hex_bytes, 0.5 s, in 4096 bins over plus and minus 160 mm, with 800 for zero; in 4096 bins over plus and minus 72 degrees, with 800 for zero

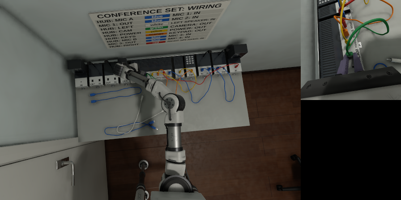R -38 1269 325, 57 82 9, 10 4 -99, 16. Base. Camera 1319, 0 99 13, 100 0 0

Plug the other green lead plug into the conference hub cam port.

800800800800800800BCD800800800
